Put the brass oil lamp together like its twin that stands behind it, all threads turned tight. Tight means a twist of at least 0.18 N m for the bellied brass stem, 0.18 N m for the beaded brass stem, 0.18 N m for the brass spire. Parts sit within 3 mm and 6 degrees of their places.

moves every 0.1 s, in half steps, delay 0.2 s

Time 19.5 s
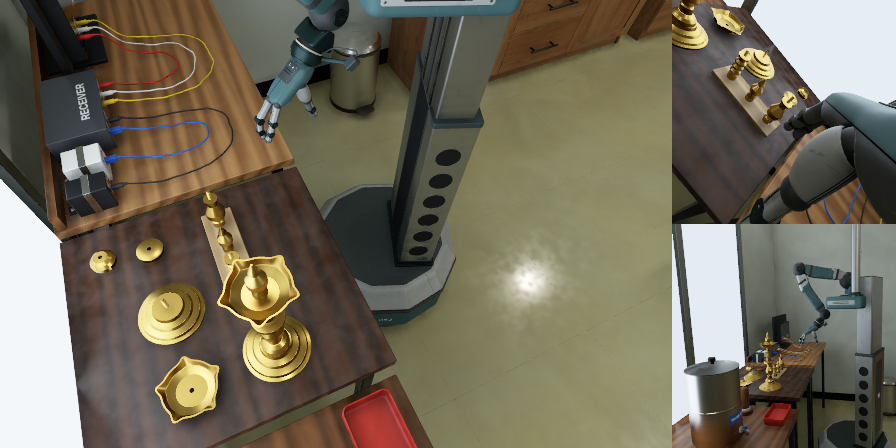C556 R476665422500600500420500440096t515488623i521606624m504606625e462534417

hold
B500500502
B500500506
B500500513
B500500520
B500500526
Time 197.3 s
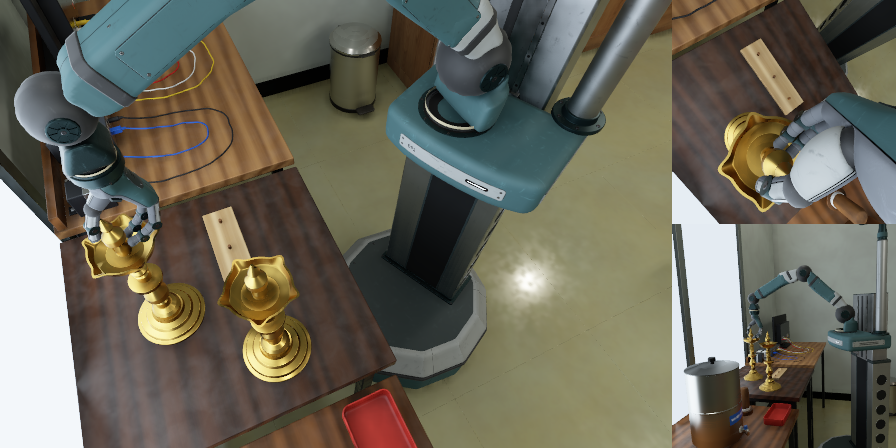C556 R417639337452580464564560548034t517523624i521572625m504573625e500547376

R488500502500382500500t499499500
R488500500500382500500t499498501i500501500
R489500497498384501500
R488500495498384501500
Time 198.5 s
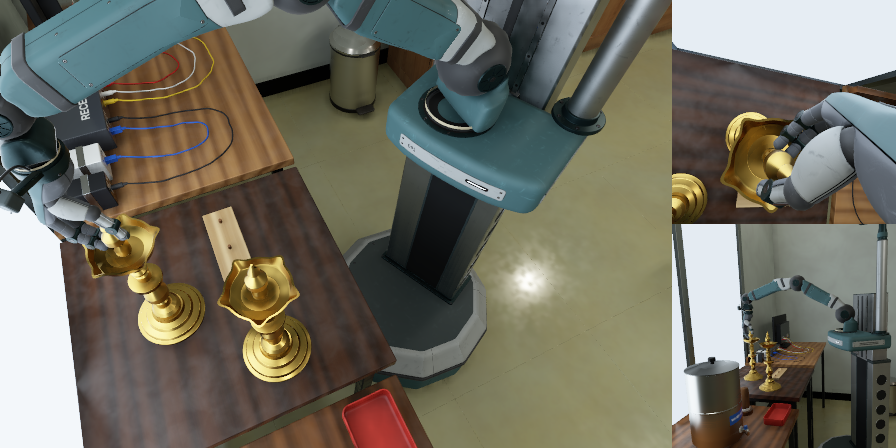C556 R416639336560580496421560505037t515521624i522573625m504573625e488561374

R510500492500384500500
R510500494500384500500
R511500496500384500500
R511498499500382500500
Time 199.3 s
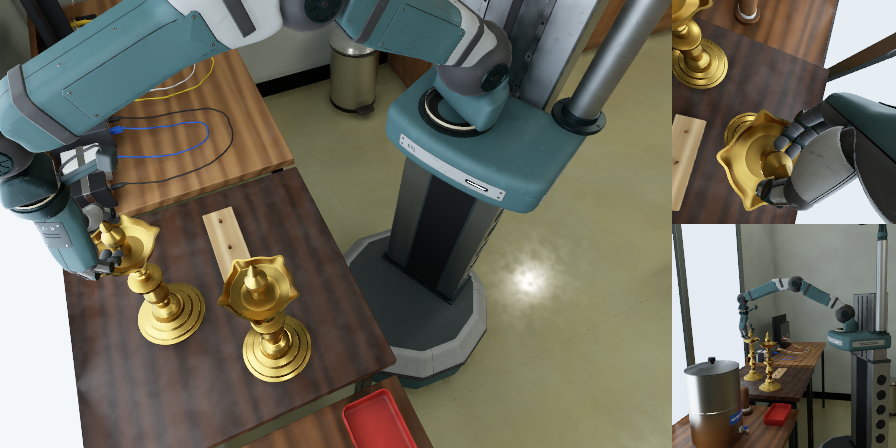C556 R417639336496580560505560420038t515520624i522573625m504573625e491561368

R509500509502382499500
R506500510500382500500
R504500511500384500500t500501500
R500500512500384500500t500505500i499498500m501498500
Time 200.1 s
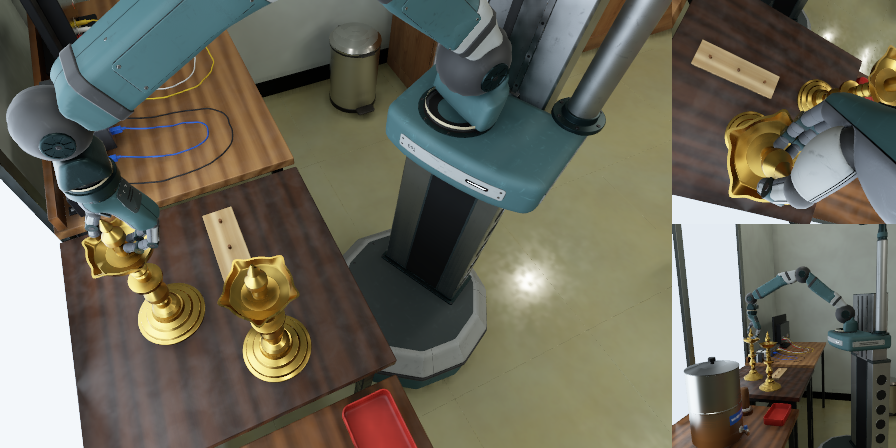C556 R417639337441580490579560513032t515524624i521571625m504571625e500548373

R502500499500508500500t500507499m500497500
R503500496500548500500
R504500491500590500500t500507499i500495499
R502500487500612500500t501507499
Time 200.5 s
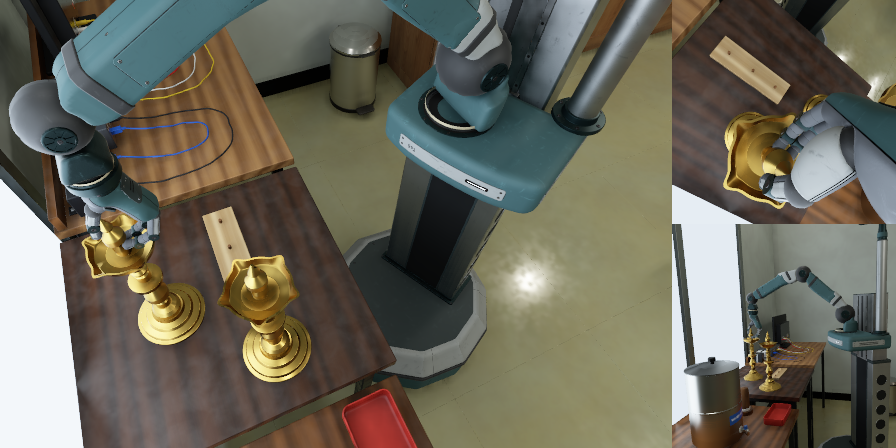C556 R417639337442580484577560522027t516527623i521569625m504568625e500548374

R499500487500618500500
R497500486500620500500
R495502487501620502500
R493502488499618503500
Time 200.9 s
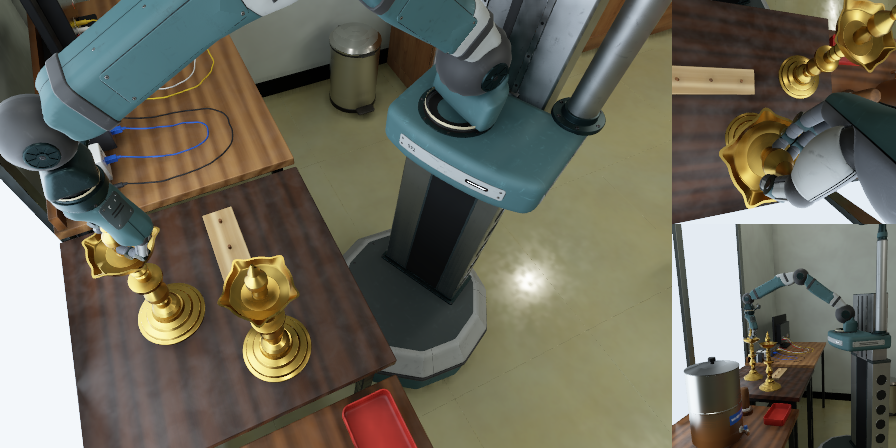C556 R417639337446580526573560466026t515527624i521568625m504568625e497553371

R492500490499618503500
R491500491500620500500
R488500495500620500500t503508498i499496499
R487500498500618500500
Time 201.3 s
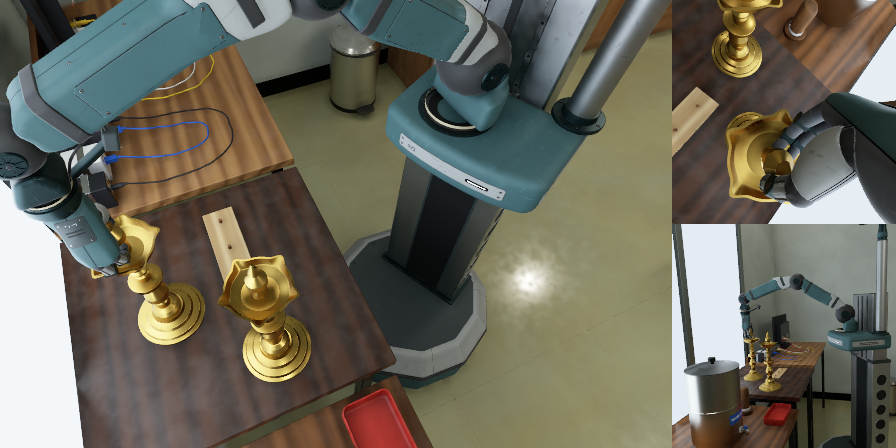C556 R417639337484580558522560423027t515527624i522568625m504568625e492559368

R488500500500618500500
R489500501500620500500
R490500503500620500500
R491500505500618500500
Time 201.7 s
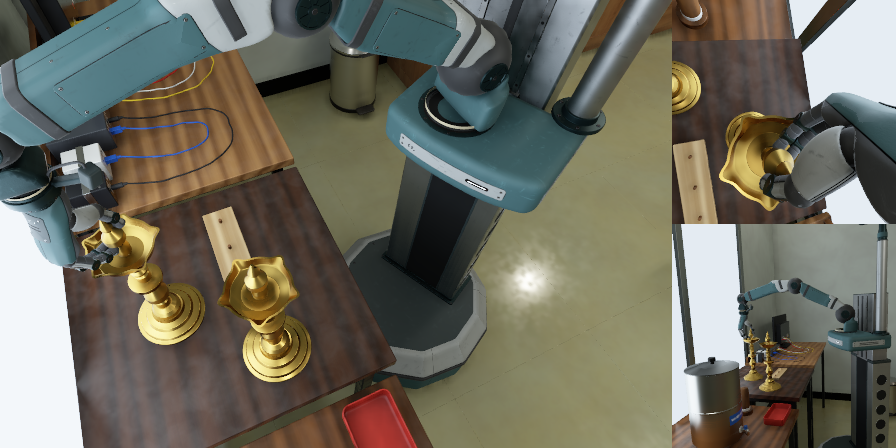C556 R417639336533580551457561433026t515527623i521568625m504568625e487565370

R492500507500618500500
R494500510500618500500
R497500511500620500500
R500500512500620500500
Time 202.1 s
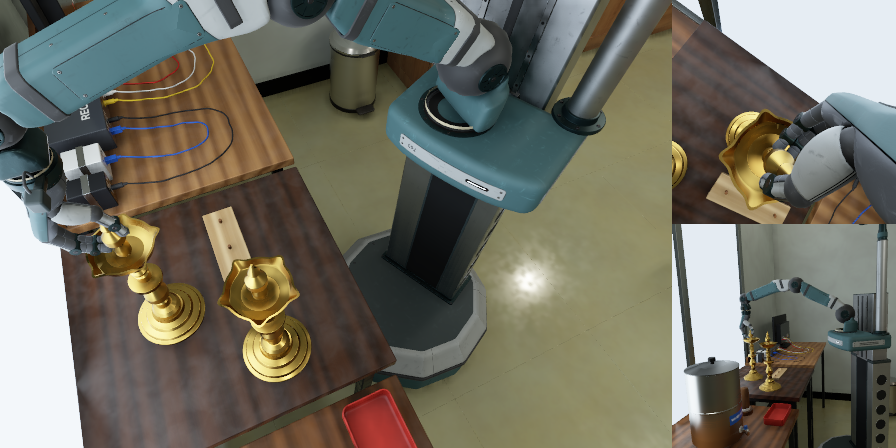C556 R416639336560580509421561488026t516527623i521568625m504568625e487562373

R504500511500618500500i500495499m500496499
R506500510500616500500
R509500509500616500500
R510500506500616500500
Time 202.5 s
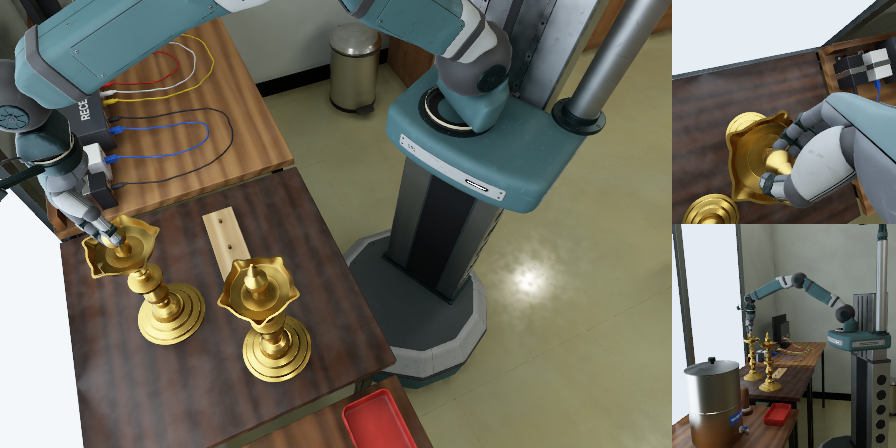C556 R416639337546580461439560552026t516527623i521568625m504568625e491555377

R511500503500616500500
R512500500500616500500
R513500499500618500500
R513500495501618497500
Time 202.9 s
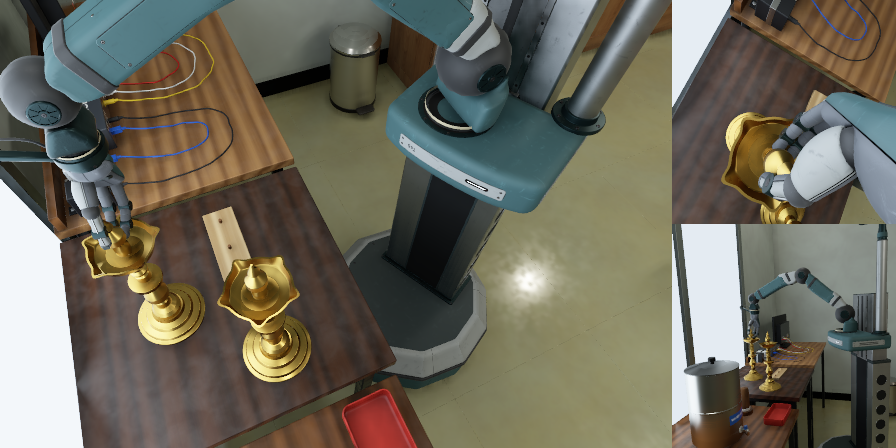C556 R416639337501580440498560580025t517527623i521567625m504568625e497549378

R510500494501610497500t499506499i499497499m500498499
R507500496500572500500t499502500i500499500m500499500
R505500497500530500500t500499500i500501500m500501500
Rt500497500i500503500m500504500
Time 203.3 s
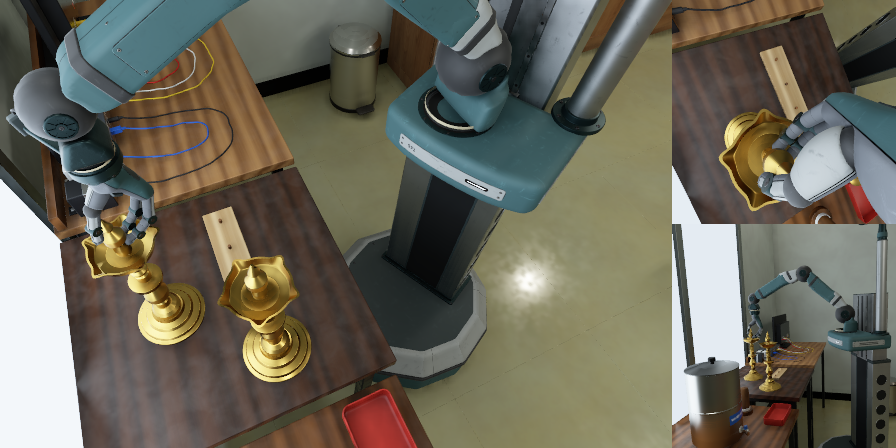C556 R417639337457580459558560555025t517527623i521568625m504567625e500547376

R500500500500500500500
Rm500502500
hold
hold
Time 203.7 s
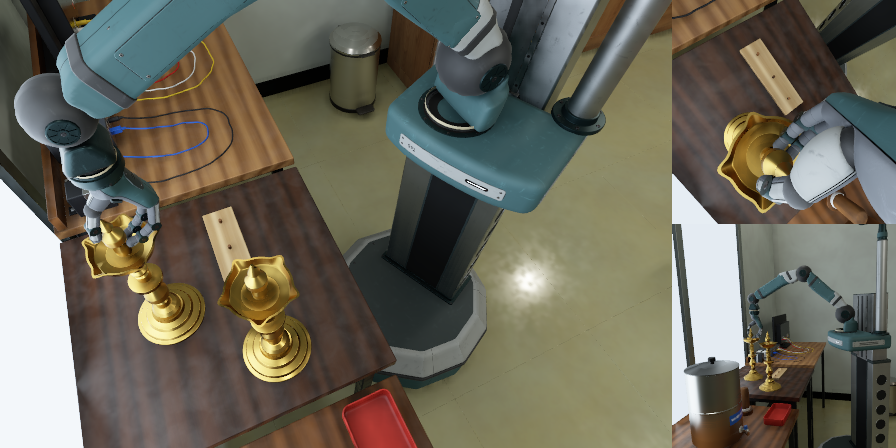C556 R417639337452580465565560547032t517524624i521570625m504571625e500547375

hold
R497498502500454500500
R493498504500406500500
R490500506498384501500m500501500
R489500504498382501500t499499500i500501500m500502500
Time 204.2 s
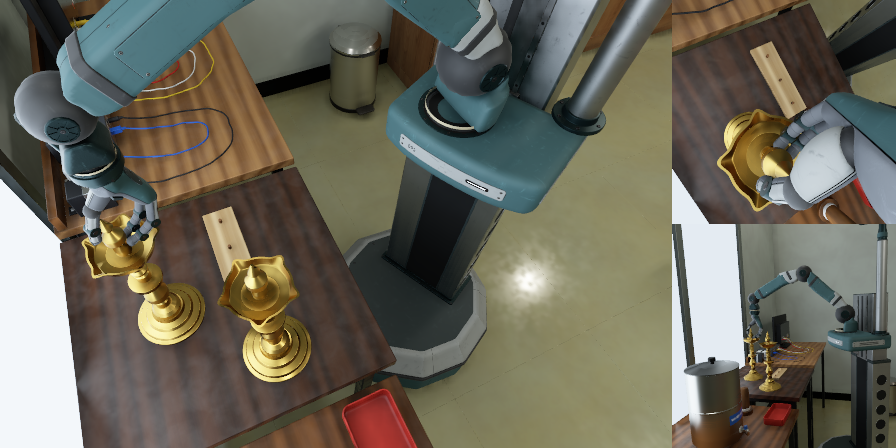C556 R417639337461580455553560560032t517524624i521571625m504571625e500547376

R489500501500384500500t498498500i500502500
R489502497500384500500
R488502495500382500500t499498501
R490500494500382500500
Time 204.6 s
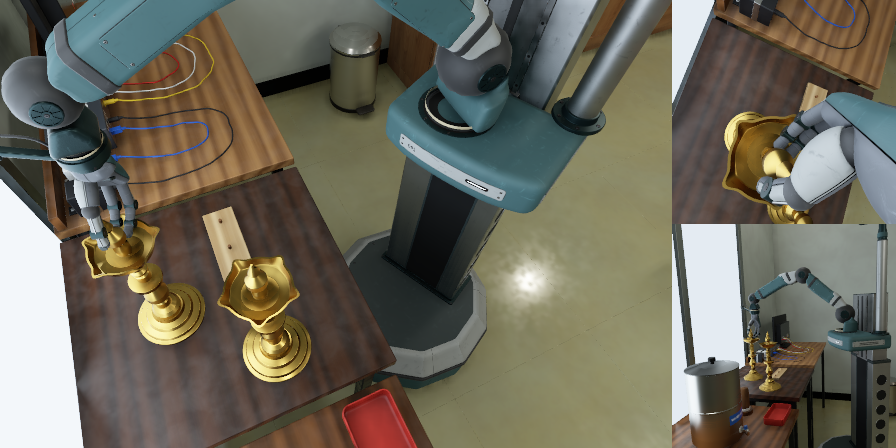C556 R416639337508580440490560579035t516523624i521572625m504573625e497549378

R492500493498384501500
R494500490498384501500
R496500489500382500500
R498500488500382500500
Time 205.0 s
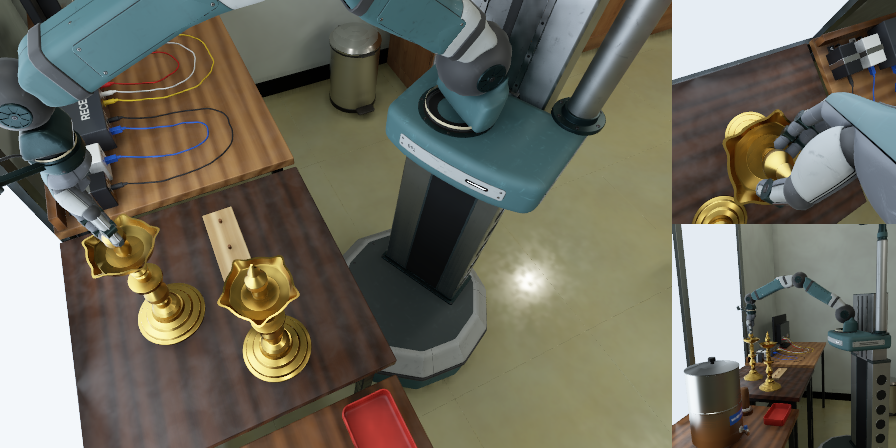C556 R416639337550580466434560545037t515521625i521573625m504573625e491556377

R500500488500384500500
R505500488500384500500
R506500490500382500500
R507500492500382500500
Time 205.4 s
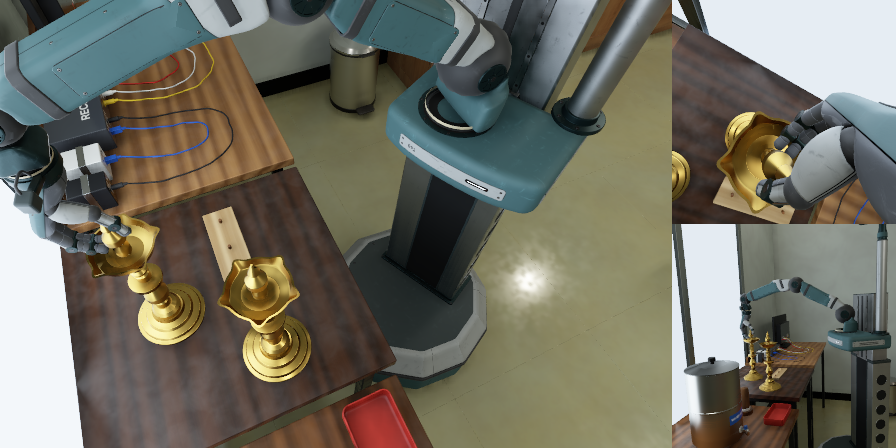C556 R416639336559580515423560480037t515521625i521573625m504573625e487563373

R510500492500384500500
R510500494500384500500
R511500499500384500500
R512500500500384500500
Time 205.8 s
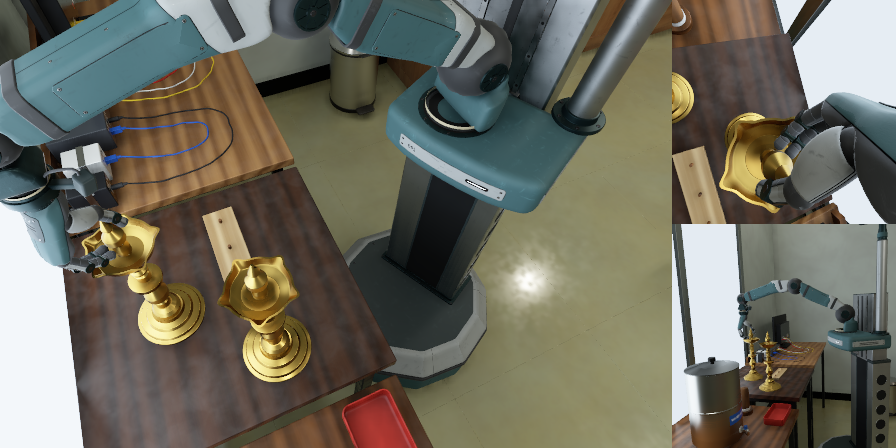C556 R417639336527580554464560429038t516520625i521573625m504573625e487565369

R513500502500382500500t499501499
R511500503502382499500
R510500506502384499500
R508500510502384499500
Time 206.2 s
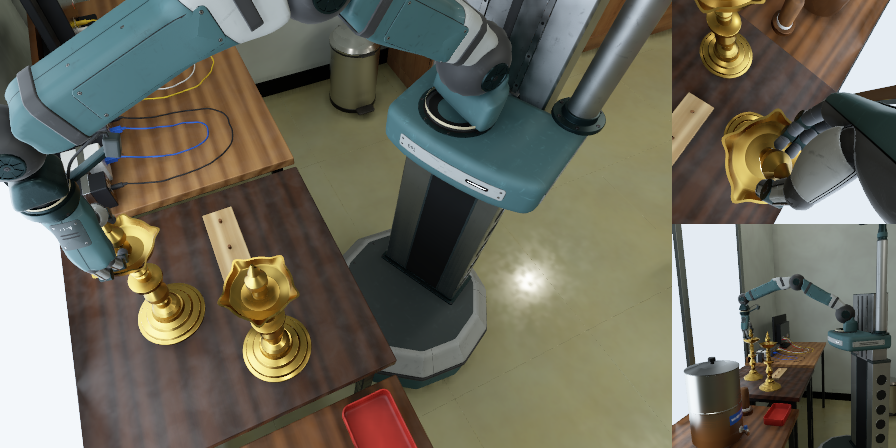C556 R417639336477580556530560426037t515521624i521573625m504573625e492559368

R506500510500384500500
R504500511500384500500t500499500i500501500
R501500511500382500500t501505500i500498500m500499500
R500500512502390499500t500503501i500497501m500496501
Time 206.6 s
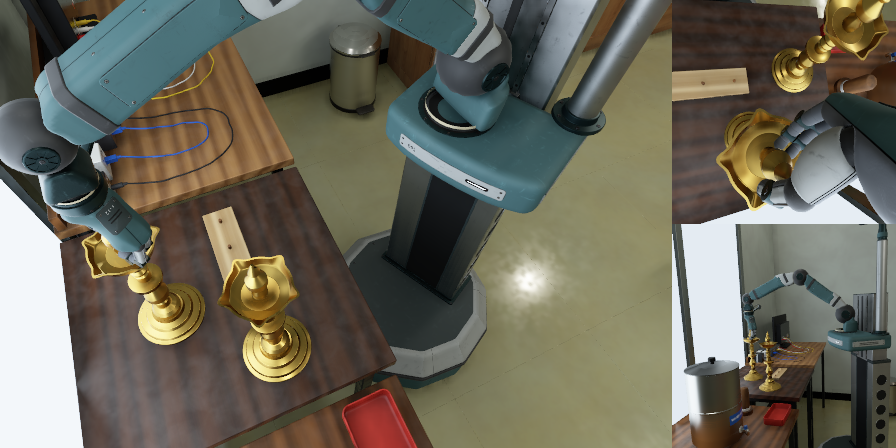C556 R417639337443580520575560473037t515521624i521573625m504573625e497552371

R499500507502430499500t500503501
Rt500497500i500496500m500495500
R500500500500496500500i500494500m500494500
Rt500498500i500494500m500494500
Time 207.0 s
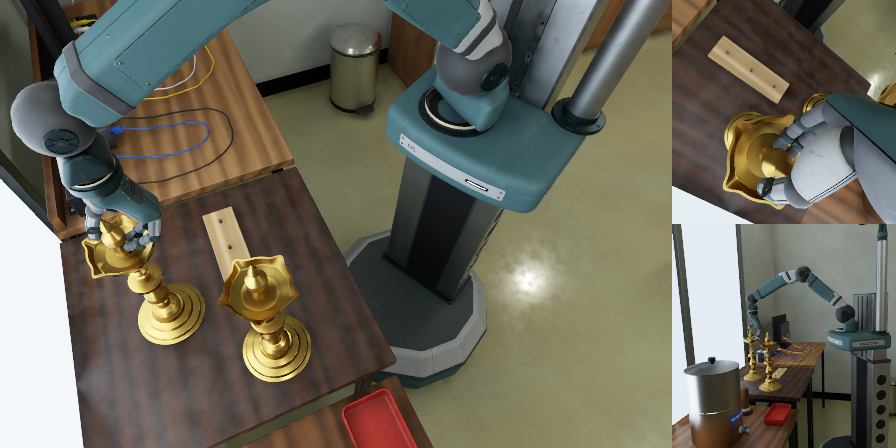C556 R417639337442580483577560523032t515523625i521570626m504569626e500548374

Ri500499500m500494500
Rt500505500i500495499m500498499
Rt501517496i499488496m501495497
Rt502527492i499481493m501491495
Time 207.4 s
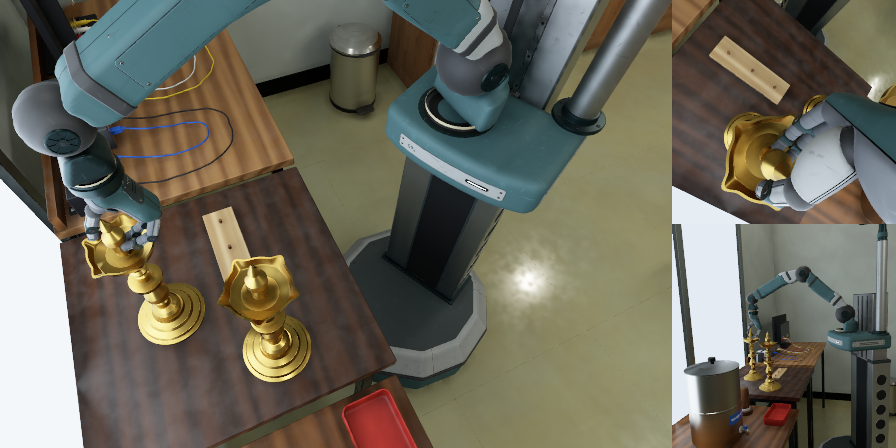C556 R417639337443580483577560523031t515520624i521567626m504564626e500548374

Rt502527491i499478492m501489495
R502498499500508500500t502524492
R502498495498544501500t502523493
R501498490499586503500
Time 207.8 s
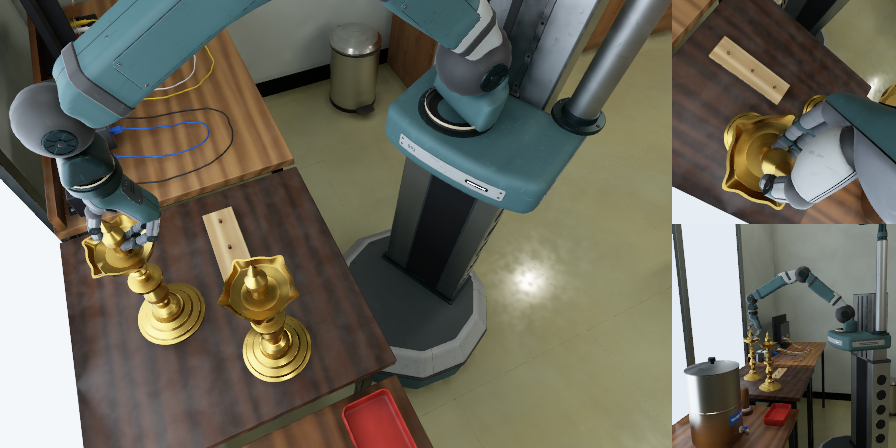C556 R417640337443580484577559523023t515527623i521566625m504564625e500548374

R500498488499608503500
R499500489499612503500
R496498489499612503500
R494498490499612503500
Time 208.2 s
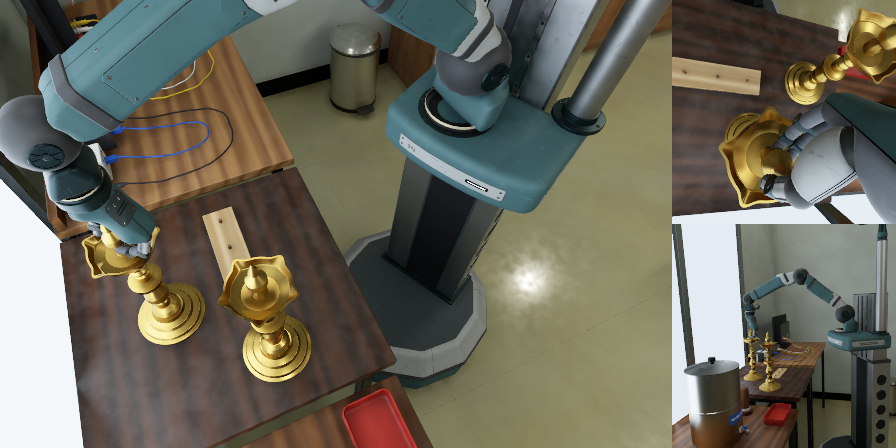C556 R417640337444580520576560475024t515527623i522566625m504564625e498551371

R492498490499612503500
R492498493501612502500
R490498494500612500500
R491498496501612502500
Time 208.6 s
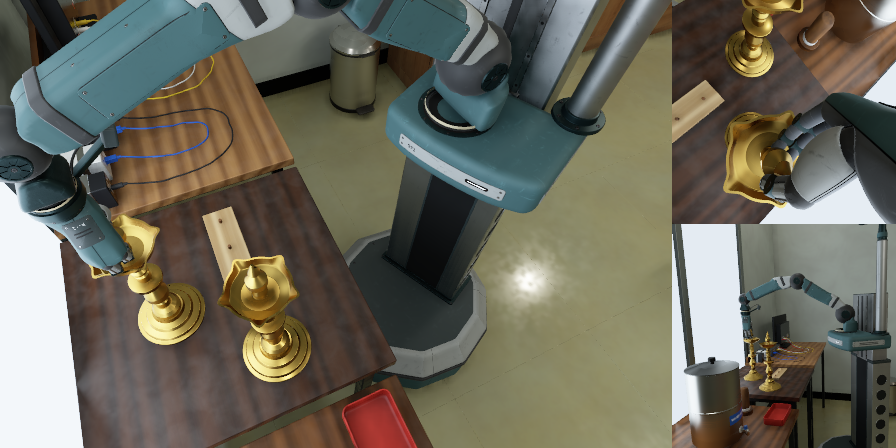C556 R417640336475580555534560428024t515527623i522566625m504564625e493558369

R490498499501612502500
R490500503500612500500
R491498505500612500500
R491498505500612500500
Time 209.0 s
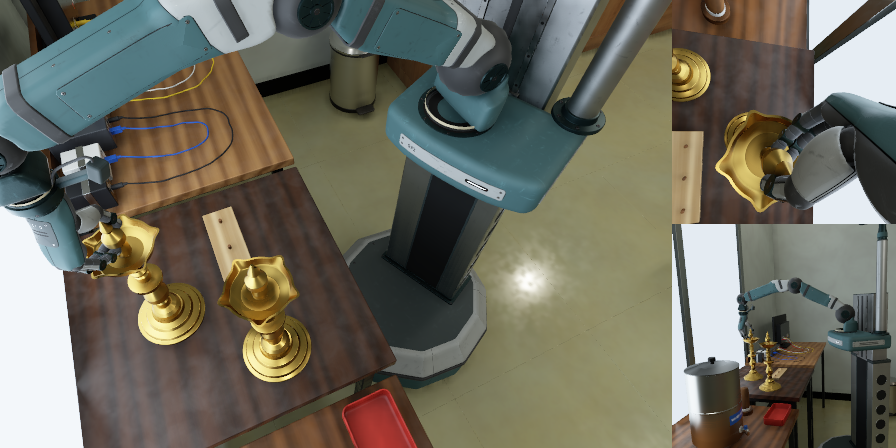C556 R416640336522580556470560426024t515527623i522566625m504564625e488564369

R494498506500612500500
R496498509501612497500t504523492
R497500511501612497500
R499500510501612497500
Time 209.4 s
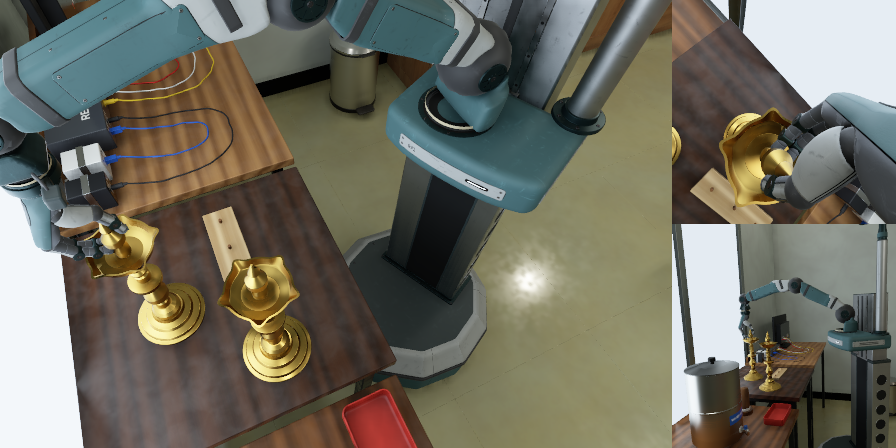C556 R416640336555580522425559470023t514527623i522566625m504564625e487564372

R503498510502612499500
R505498509501612497500t505524493
R505498509500612500500
R508498510500614500500
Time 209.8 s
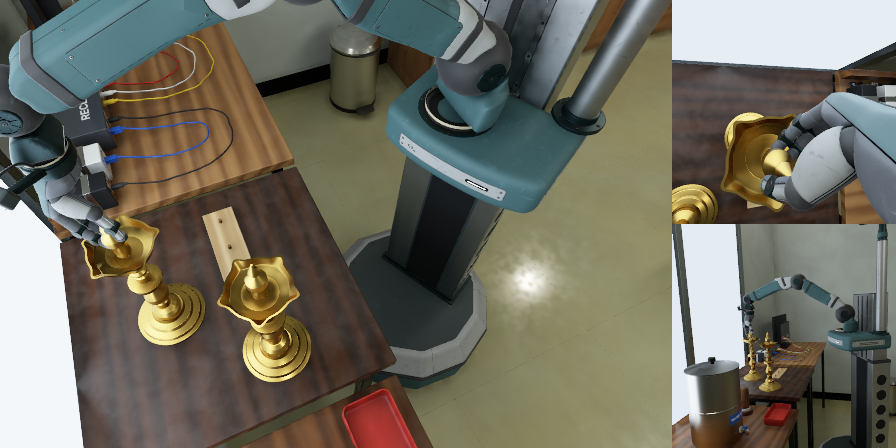C556 R416640337554580475427560533023t514526623i522565625m504564625e489558376

R508498510501614497500
R508498507501604497500
R506498506501568497500
Rt507524493
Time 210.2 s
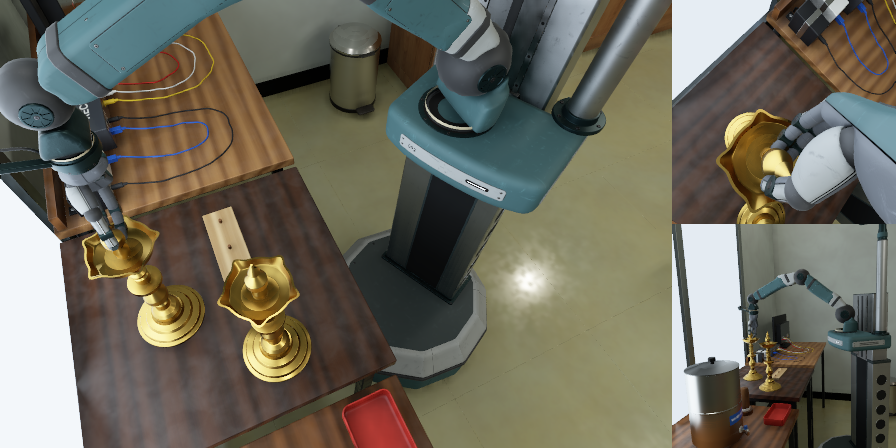C556 R416640336519580443474560576023t513526623i522565625m504564625e494552378

hold
R501498506500500500500
hold
hold
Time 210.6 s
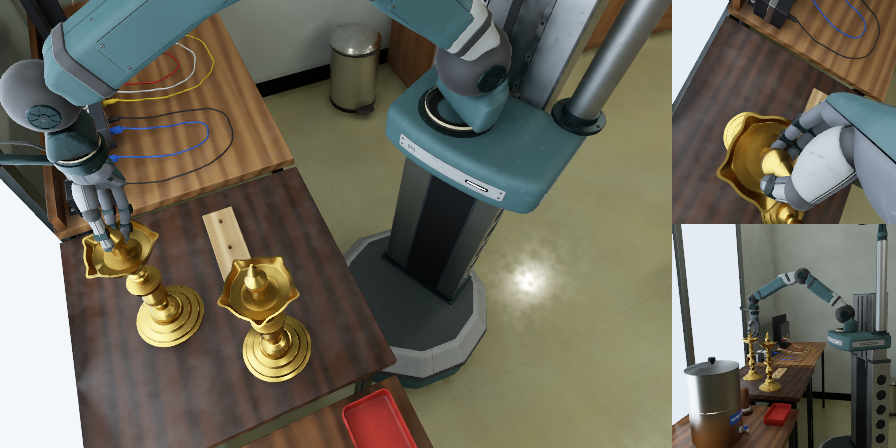C556 R416640336508580440491560579023t514526623i522565625m504564625e496550378

R501500502
R500502500
R500504500500504500500
R501502502500510500500
R501502502500516500500
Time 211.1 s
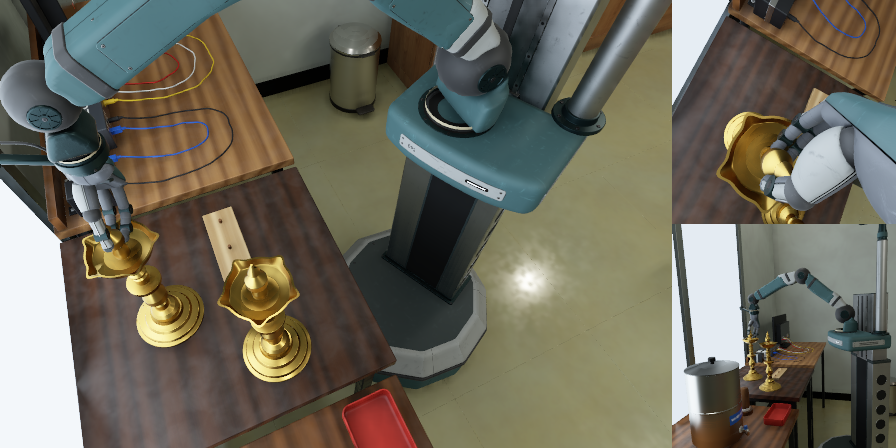C556 R416640336507580440491560579023t514526623i522565625m504563625e496550378

R502502503500518500500
R502502503500518500500t508524492m500490496
R502502503500518500500
R501502502500512500500
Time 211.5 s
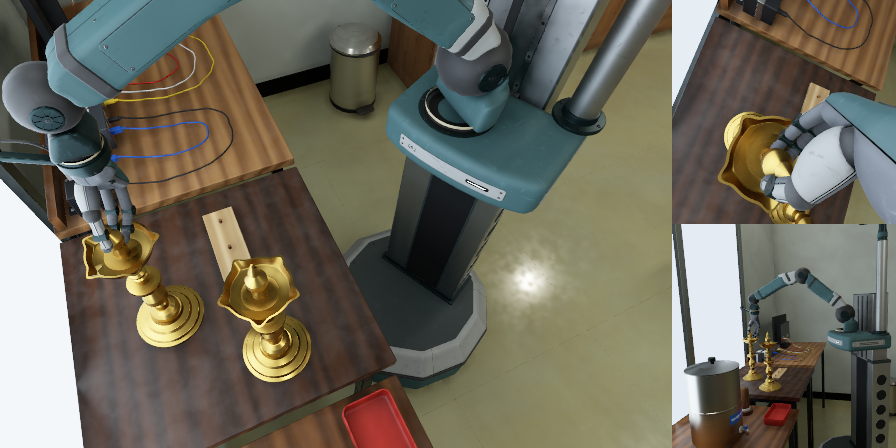C556 R416640336501580440499560580023t514526623i522565625m504563625e496550377

hold
hold
R501502502500506500500
R502502503500512500500
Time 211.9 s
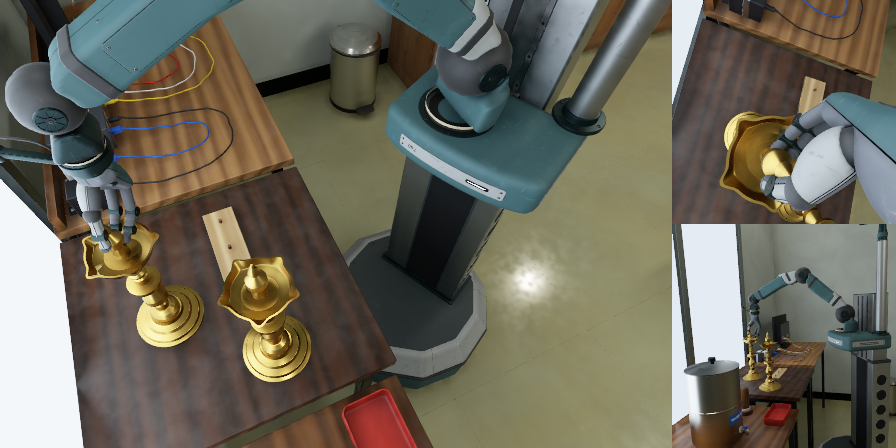C556 R416640336496580440506560580023t514526623i522565625m504563625e497549377

R504502503500516500500
R503502501500520500500
R503502501500522500500
R504502503500522500500
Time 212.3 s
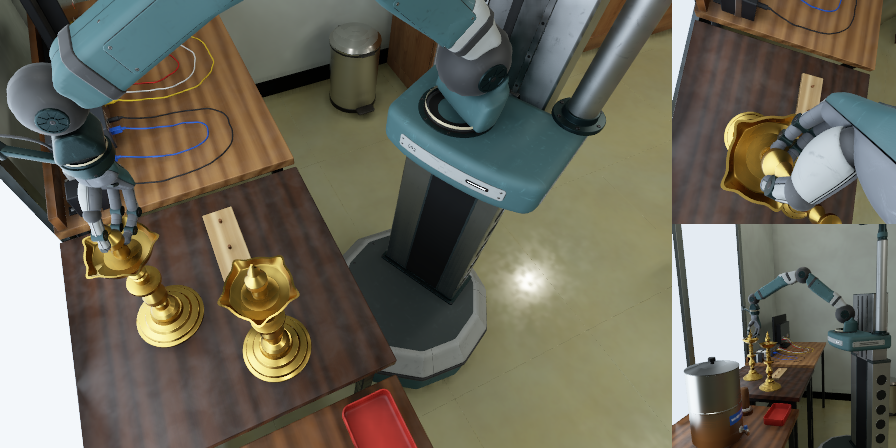C556 R416640336492580440511560579023t514526623i522565625m504563625e497549377

R503502501500518500500t509524493i498479492
R503502501500516500500
hold
hold
